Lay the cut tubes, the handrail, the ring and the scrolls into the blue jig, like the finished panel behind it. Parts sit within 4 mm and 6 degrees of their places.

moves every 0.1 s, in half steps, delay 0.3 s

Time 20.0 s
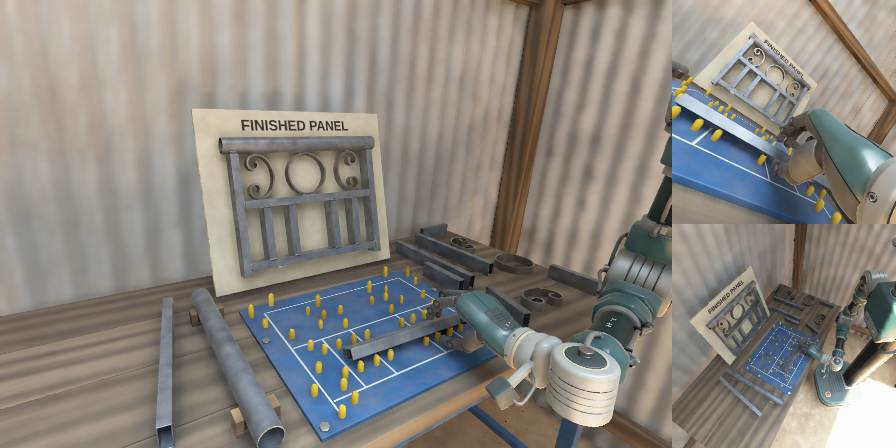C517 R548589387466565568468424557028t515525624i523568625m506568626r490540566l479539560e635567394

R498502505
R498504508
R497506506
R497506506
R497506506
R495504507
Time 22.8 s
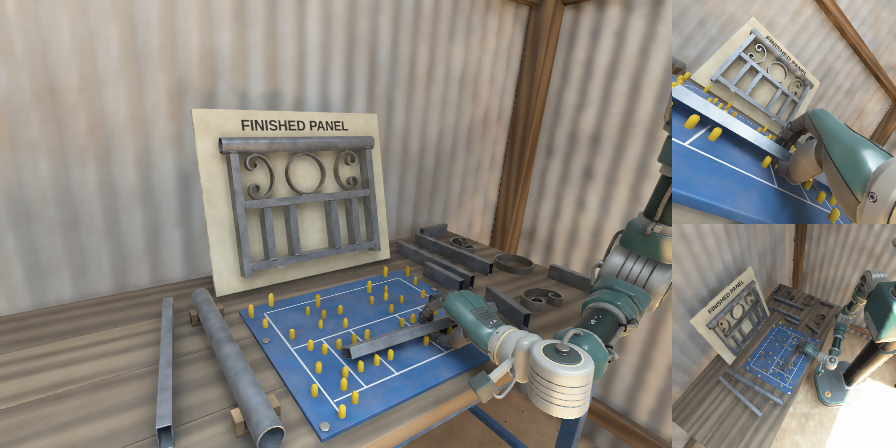C517 R545592393466565568469424557013t515529624i524557625m506557625r490540565l479539559e634567397

R502488499
R502478499m499486493r500500497l500500498
R500466500r500500497l500500498
R495452503497500499500
R489450506494500497500t502527490r500501498l500501498
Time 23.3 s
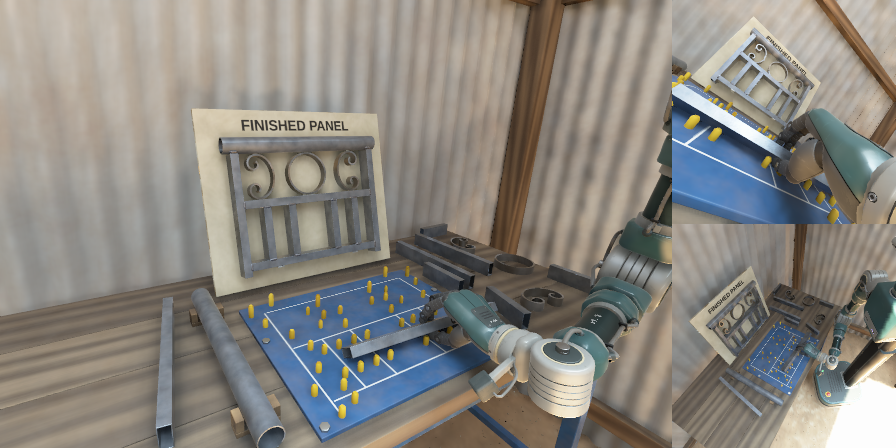C517 R546591393466565568468424557012t515529624i523556625m506556625r490540561l479540555e635567397

R484466509487500493500
R480484509483498489500e486498508
R478494505480498488500r499501499l500501499e485498506
R480494502477498487500
R485494497477498487500
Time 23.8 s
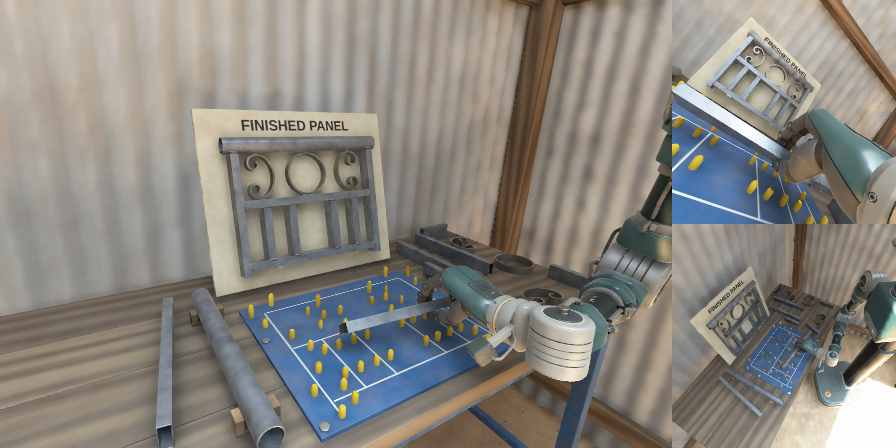C517 R543582394469571563465430562012t515529624i523556625m506556625r490541558l479541552e633567399

R487494493477498487500t502527490r500501499l500500499
R490496490477498487500
R490496485477498487500
R493496483477500487500
R496494480477500487500
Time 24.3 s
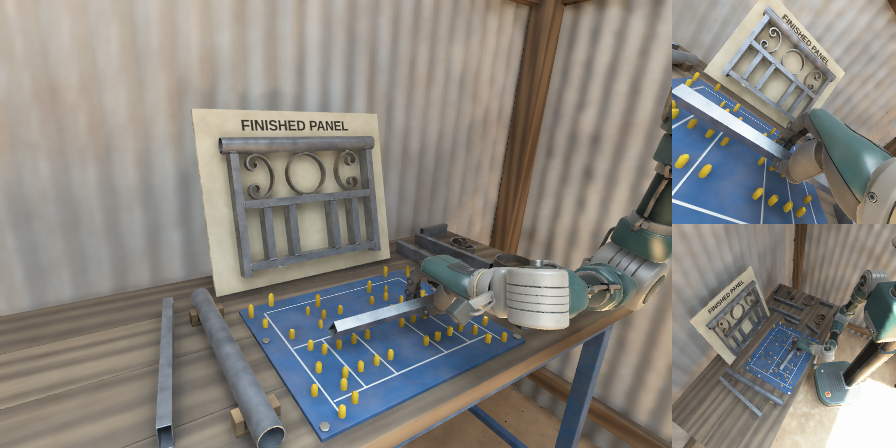C517 R539582394476585547457447573012t515529624i523556625m506556625r490542557l478542551e630566398

R498494476477498487500
R498496471477498487500
R502496470477500487500
R503496464477500487500e482500476
R506496460477498487500t501527490i498489495r500501499
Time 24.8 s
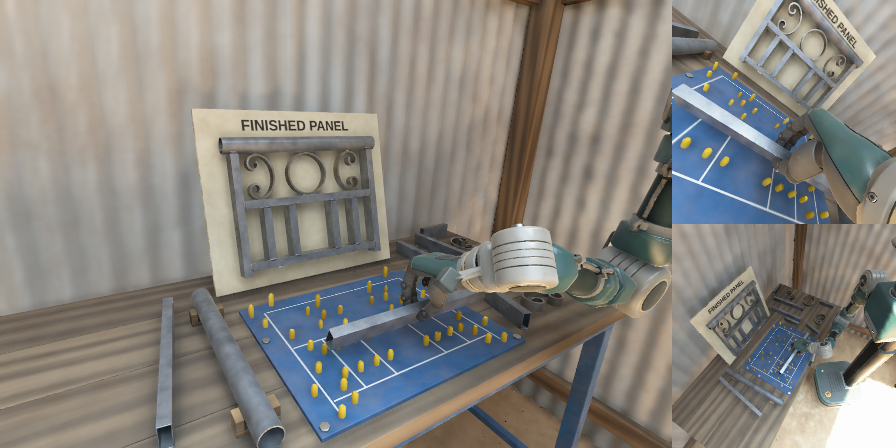C517 R537582388488596525451472583012t515529624i523556625m506556626r490542556l478542551e626567391

R508498461480498488500
R510500465484500491500
R510504472487500493500
R507506483
R504508491
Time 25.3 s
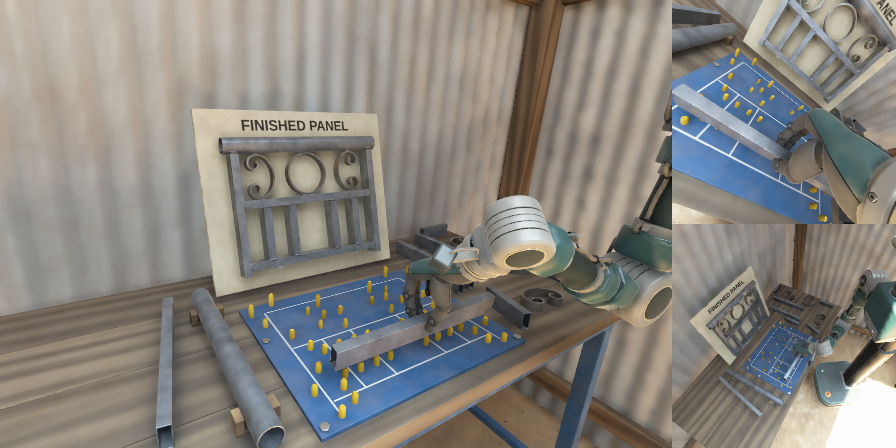C517 R539582378499600505448495586012t514529624i523556625m506556626r490543556l478542551e623567384

hold
hold
hold
R500498500497500499500
R501502502492498498500i499489496m499486492
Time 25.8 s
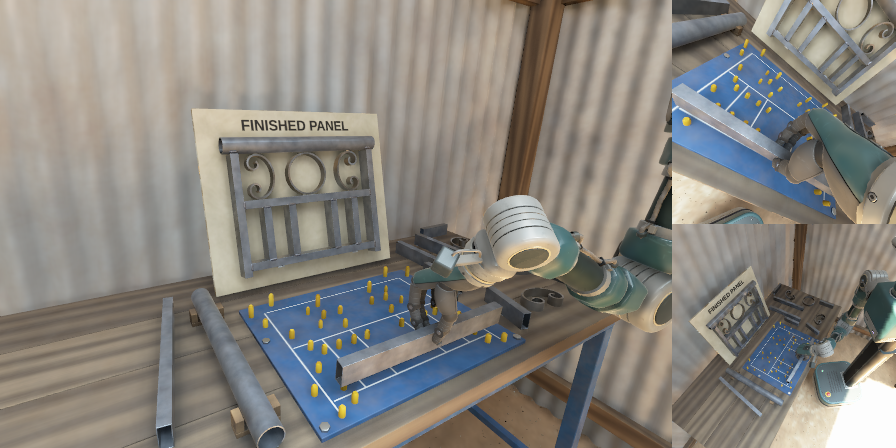C517 R540584375501600501448500586012t514529624i523556625m506556626r490543556l478542551e624567382

R500506504486496496500
R500510504485496494500
R499508503489498497500
R500508500
R502510499
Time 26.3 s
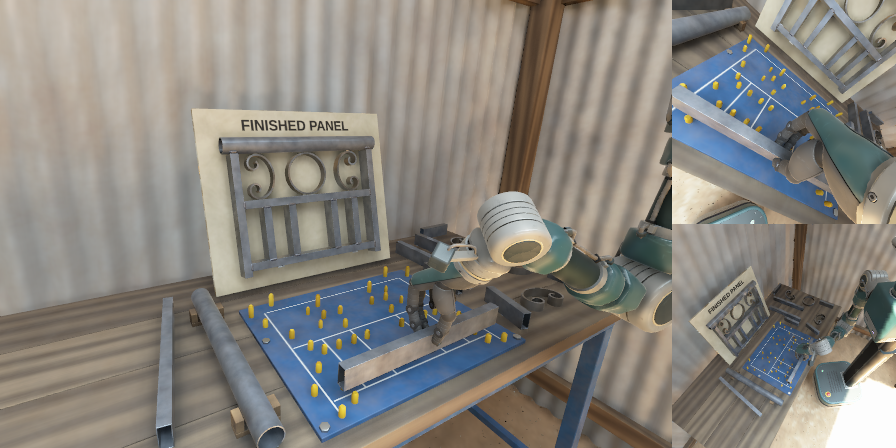C517 R540585375504600492447508584012t514529624i525556625m506556626r490543556l478542551e624567382

R502510499
R501508497
R500506500
R497504504
R497502506
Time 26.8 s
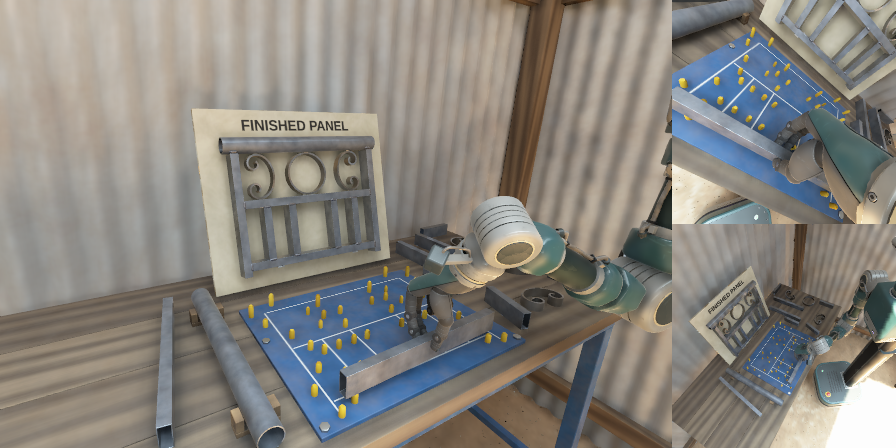C517 R540588376504599490447510584012t514529624i525556625m506556626r490543556l478542551e626567382

R499504503
R501506497
R501508497
R501508497
R502508499
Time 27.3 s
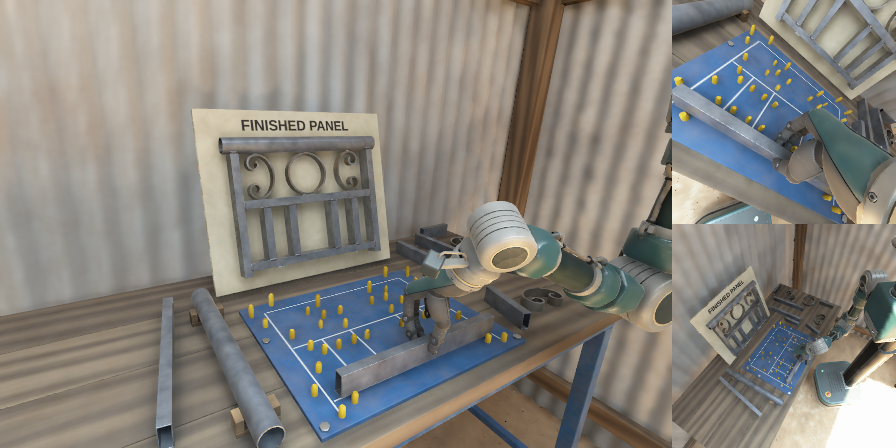C517 R539590377504599490447510584012t514529624i525556625m506556626r490543556l478542551e626567383

R501504497500498500500
hold
hold
R501498497
hold
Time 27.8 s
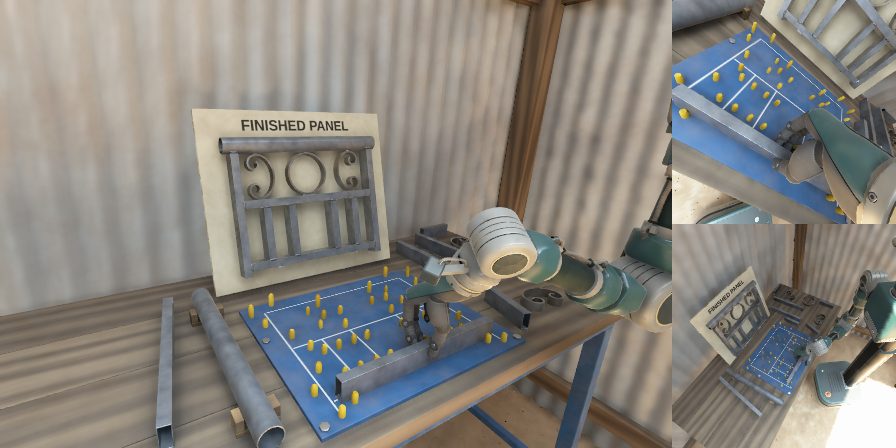C517 R539592376504599490446510584012t515529624i525556625m506556625r490543556l478542551e627567383

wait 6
Rt502523492i497491497m499487493
Rt500510498i499496499m500494498
Rt500499500i501500500m500501500
Rt500499500i501501500
Rt500499500i500502500m500502500
Rt500499500i500503500m500502500
Rt500497500i500505500m500505500r500500501
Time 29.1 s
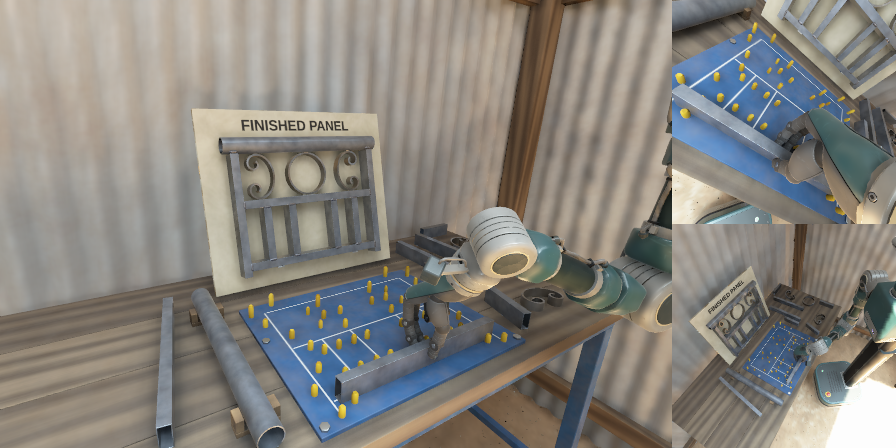C517 R539592376504599490446510584014t515528624i525557626m506557626r490543556l478542551e627567383

Rt500491500i500512500m500513500r500499502l500499501
Rt500493500i499511500r500498506l501498505
Rt500497500r500499504l500499504
Rt500502500r500498504l501499506
Rt500503500r500498504
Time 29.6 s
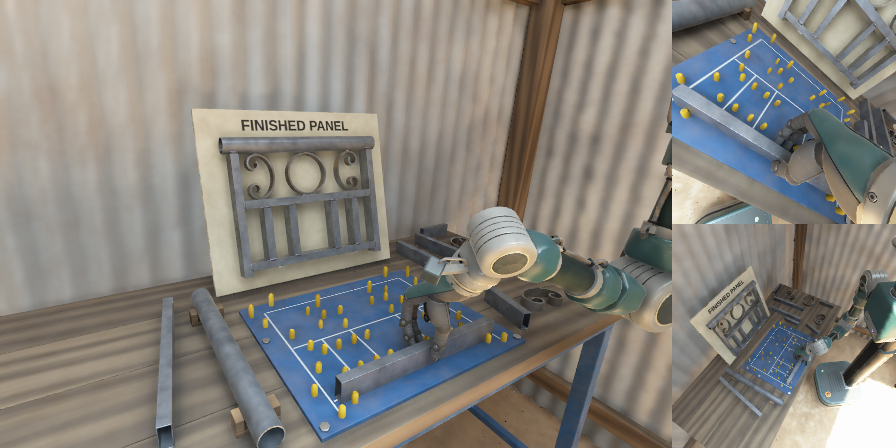C517 R539592376504599490446510584025t515523625i525563626m506563626r490543556l478541551e627567383

Rl501499504
R502492499r500500502l500500502
R503480501r500500502
R507464512502502499500
R515452528502504499500t500499500i500501500m500501500r500500502
